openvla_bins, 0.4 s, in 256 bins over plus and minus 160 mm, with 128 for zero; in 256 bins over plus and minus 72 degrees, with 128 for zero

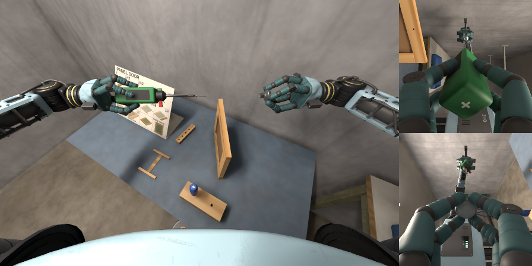R 197 -107 404, -100 5 -4, 0 57 82, 2, tips 19 -7 130, 19 11 130, -19 11 130, -19 -9 130. L -185 -105 404, 100 -1 1, 0 -57 -82, 18, tips 19 17 130, 19 -17 130, -19 -18 130, -19 18 130. Base. Head 0 55. Camera 720, 0 -57 -82

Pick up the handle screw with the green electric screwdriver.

126 136 148 128 128 128 0 128 128 128 128 128 128 128 128 128 128 128 128 131 137 148 128 128 128 7 128 128 128 128 128 128 128 128 128 128 128 128 128 128 128 128 128
